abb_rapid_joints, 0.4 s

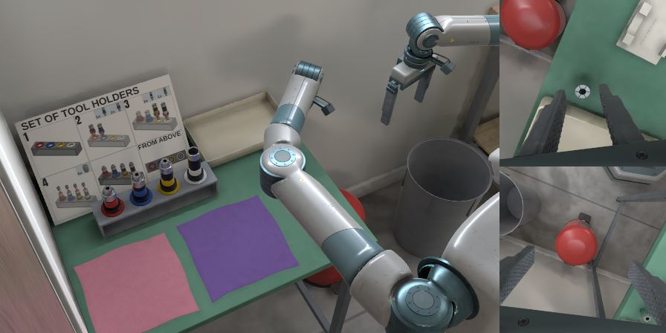R joints 104 54 -88 116 -77 98 -117, 526 -285 208, 0 0 -100, 0 100 0, 128. L joints 87 -2 -89 56 -99 88 -100, 731 -71 57, 10 4 -99, -36 93 0, 45. Torso joints 670. Base. Camera -102 800 1366, 49 -42 -77, -64 -77 1
T_ROB_R: MoveAbsJ [104.2,53.5,-88.3,115.5,-76.8,98.0,-116.9], vmax, fine, tool0;
T_ROB_R: g_MoveTo 128.0;
T_ROB_L: MoveAbsJ [87.2,-2.3,-89.4,56.2,-99.1,87.8,-100.2], vmax, fine, tool0;
T_ROB_L: g_MoveTo 44.9;
Set_torso [670.3];
Set_base [0.0,0.0,0.0];

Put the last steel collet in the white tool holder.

T_ROB_L: MoveAbsJ [85.8,-2.5,-90.2,55.7,-100.0,86.4,-100.2], vmax, fine, tool0;
